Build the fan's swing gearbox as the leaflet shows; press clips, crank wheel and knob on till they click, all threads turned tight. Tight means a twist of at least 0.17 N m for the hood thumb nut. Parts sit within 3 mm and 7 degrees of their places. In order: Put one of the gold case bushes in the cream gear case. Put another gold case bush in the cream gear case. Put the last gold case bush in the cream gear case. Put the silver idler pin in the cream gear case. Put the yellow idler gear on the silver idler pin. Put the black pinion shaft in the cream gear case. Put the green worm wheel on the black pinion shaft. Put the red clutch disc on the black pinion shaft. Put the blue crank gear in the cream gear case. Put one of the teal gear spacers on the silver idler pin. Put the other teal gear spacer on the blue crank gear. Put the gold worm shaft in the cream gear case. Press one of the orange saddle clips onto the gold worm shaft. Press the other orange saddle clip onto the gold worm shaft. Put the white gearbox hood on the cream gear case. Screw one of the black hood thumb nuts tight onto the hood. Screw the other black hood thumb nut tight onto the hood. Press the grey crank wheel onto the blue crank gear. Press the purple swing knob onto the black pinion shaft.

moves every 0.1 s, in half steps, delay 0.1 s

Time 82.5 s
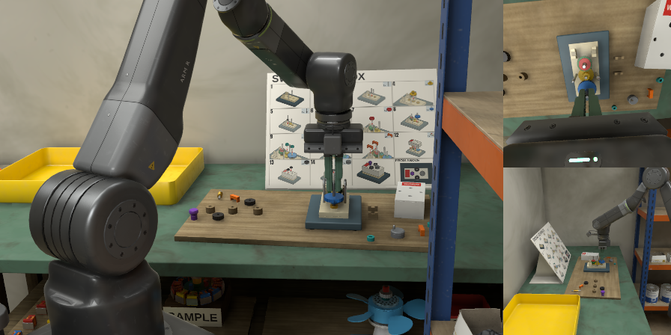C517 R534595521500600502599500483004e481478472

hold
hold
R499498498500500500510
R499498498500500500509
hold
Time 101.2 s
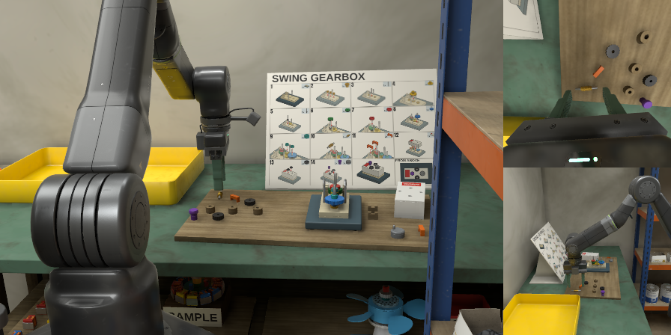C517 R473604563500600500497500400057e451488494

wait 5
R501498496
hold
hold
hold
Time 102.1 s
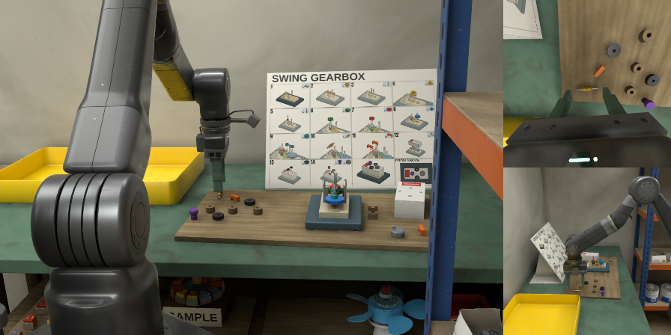C517 R473604563500600500497500400057e451488494

R501512498
R501528498500498500500
R501530498
R501520498
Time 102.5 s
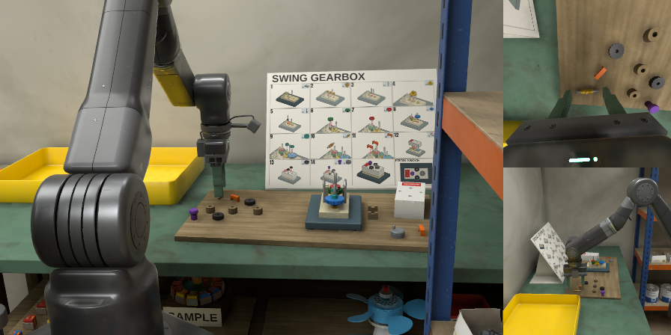C517 R473609564500600500498500400057e451490496

R501508498
hold
hold
R501498498500500500487
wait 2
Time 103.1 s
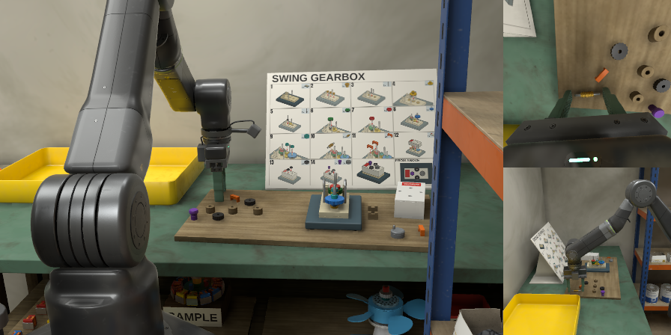C517 R473610564500600500498500400057e452491497

hold
hold
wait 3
R506478495500498500500
R515458492500492500500
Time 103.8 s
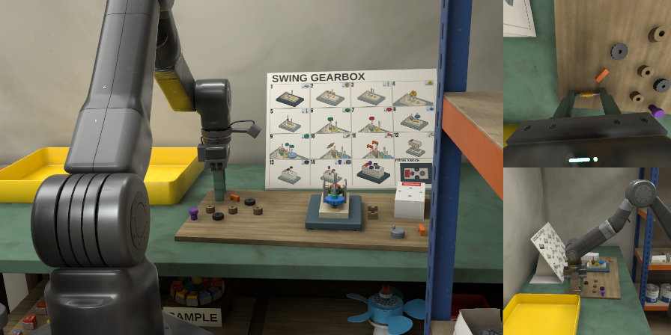C517 R473610564500600500498500400047e452490496

R536458484500478500500
R556472475500464500500
R572480470500454500500
R580480466500450500500
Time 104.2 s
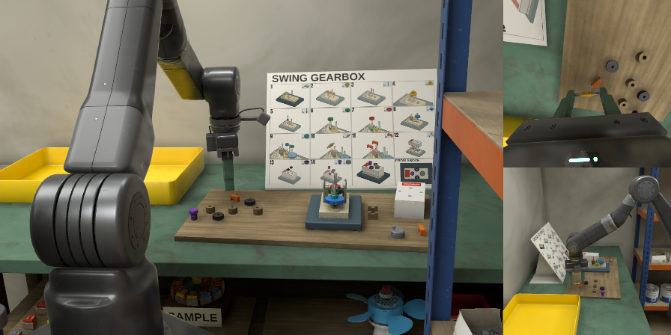C517 R482603560500600500518500402047e457486492

R581480466500448500500
R581478466500448500500
R580480466500448500500
R581480466500448500500
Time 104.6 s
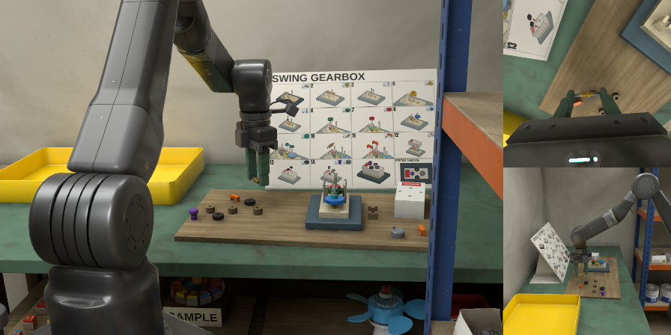C517 R500599553500600500554500416047e466484487

R581480468500446500500
R581478468501446498500
R581478466501448498500
R580480466500450500500
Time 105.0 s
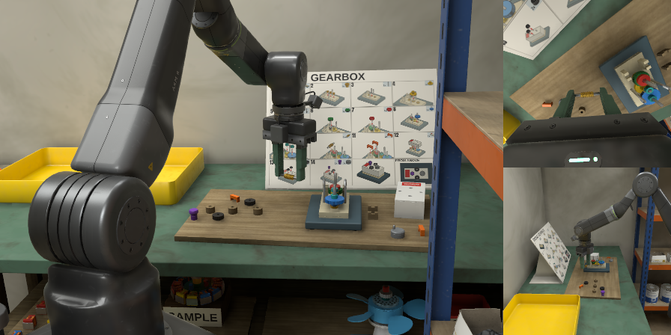C517 R518595547500600500582500443047e474483483

R574482470500452500500
R565484474501456498500
R551492476501464498500
R539504483500474500500
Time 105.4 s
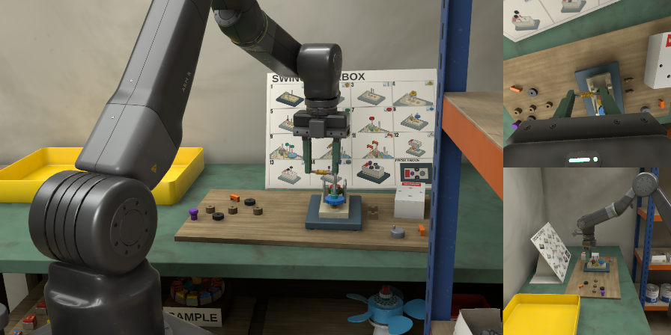C517 R533591541500600500597500474047e481484481

R522516490498486499500
R507520496
R501514498
hold
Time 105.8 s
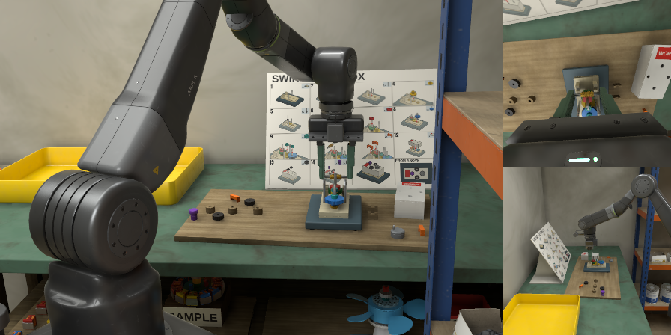C517 R537595539500600499599500483047e484486482

R498500499
hold
hold
hold
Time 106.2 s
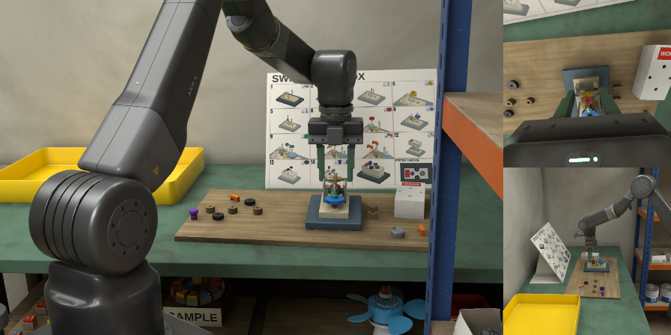C517 R537595539500600500599500483047e484486482

R499508498502498501500
R498520499
R498522499
R498518499
hold
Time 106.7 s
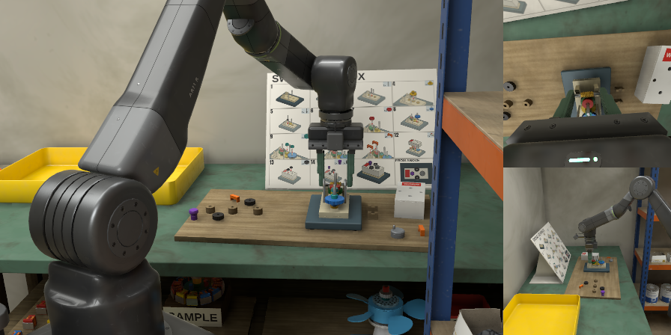C517 R537599539500600500599500484047e484488483

R499502498
hold
hold
R499500498500500500508
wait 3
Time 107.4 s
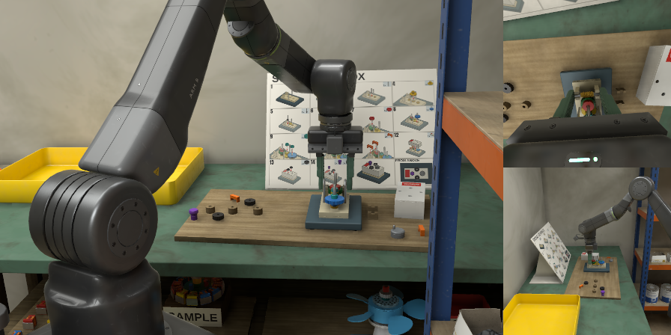C517 R537600539500600500599500484047e484488484

hold
hold
R500482500
R500456500
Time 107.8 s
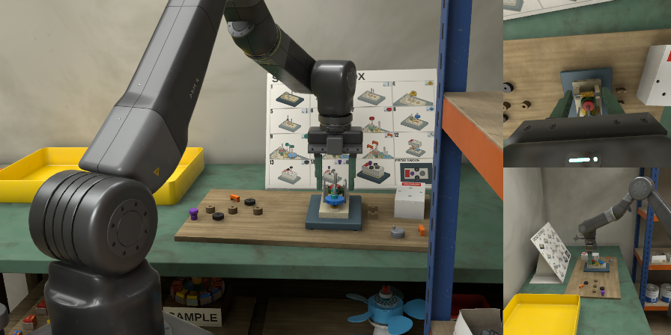C517 R537599539500600500599500484055e484488483

R502432494
R508420488
R525434474
R545468455500498500500
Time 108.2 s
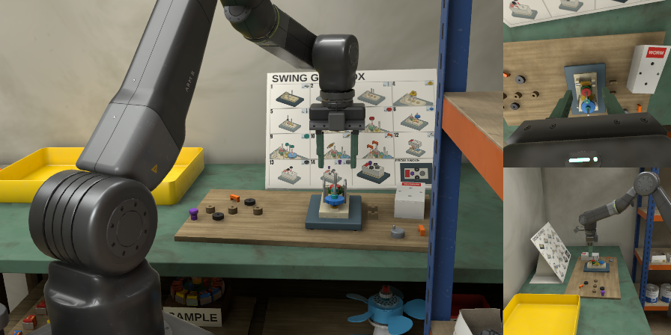C517 R539584537500600500599500484055e483482477

R561506439500496500464
R568530429500496500500
R571542426
R573546426500498500500
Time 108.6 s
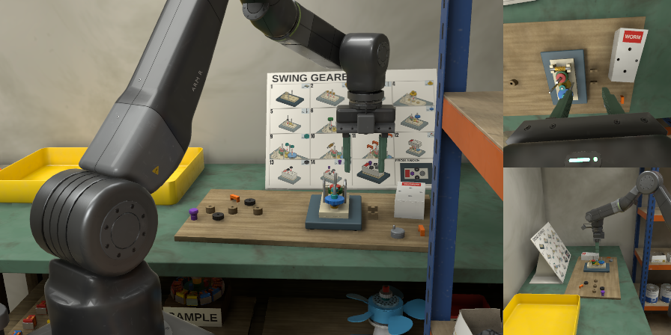C517 R553589523500600501599500486034e491483473

R570546429500496500500
R567542431498496499500
R559536439499496498500
R546528451
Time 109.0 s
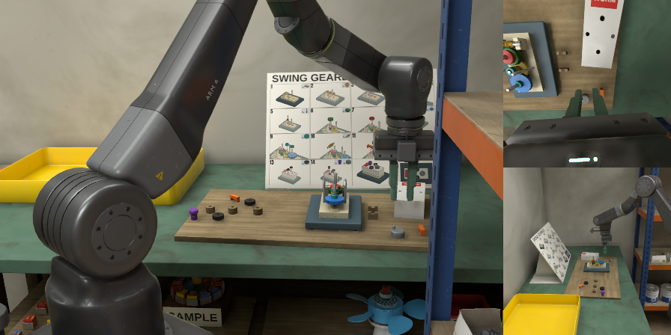C517 R568598508500600500599500489019e502488469

R531522466
R517516480
R507510492
R501504498
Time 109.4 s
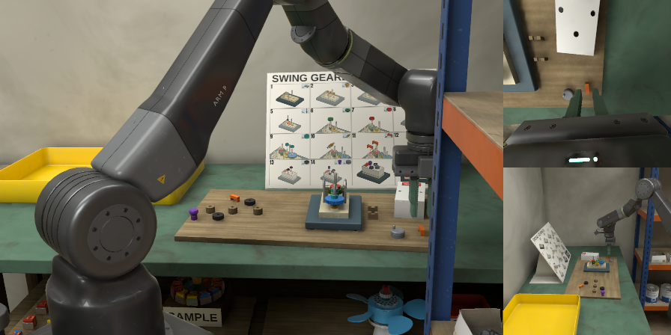C517 R573603503500600500599500489019e506490468

hold
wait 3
R496498501
hold
hold
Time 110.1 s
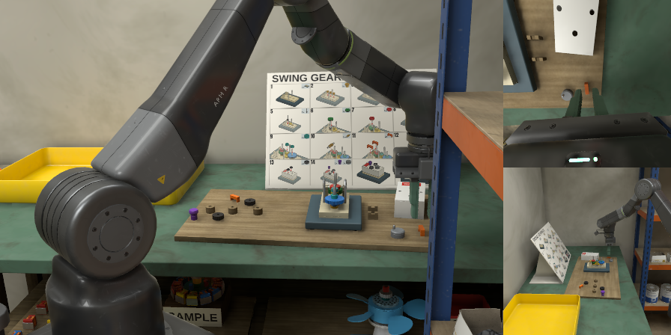C517 R573603503500600500599500489019e505490468

hold
R498514501500496500500
R496528501500494500500
R496528499
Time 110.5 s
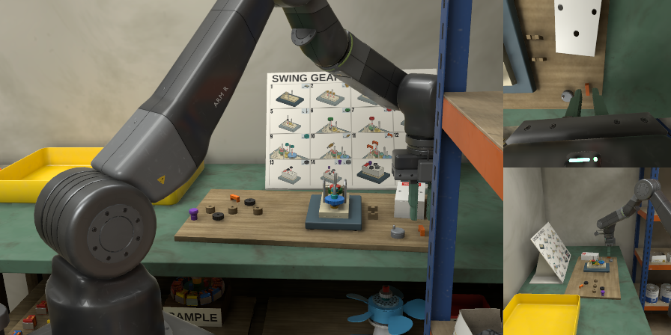C517 R573606504500600500600500492019e506492469

R498520499500498500500
R498510499
hold
hold
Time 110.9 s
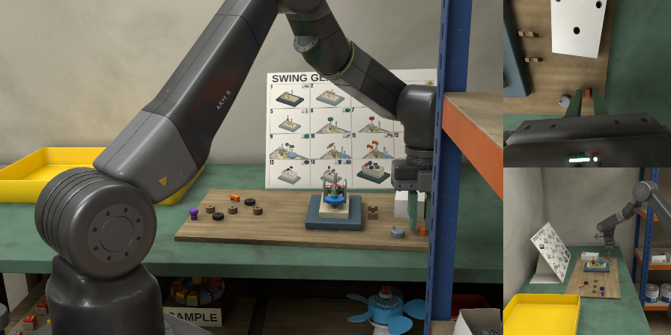C517 R572609504500600500600500492019e507493470

R499498498500500500481
hold
hold
hold
hold
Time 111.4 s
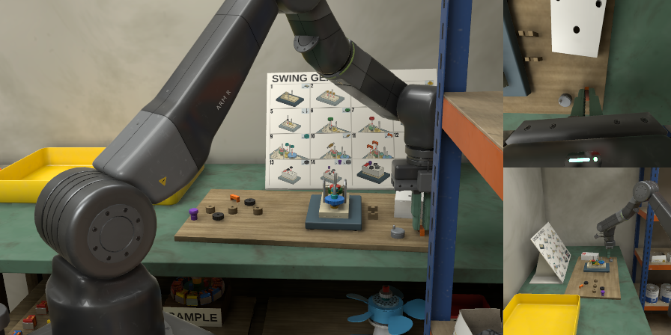C517 R573609503500600500600500492006e507493470

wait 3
R492476506
R485456514
R466452536496502501500
R449462558493504502500
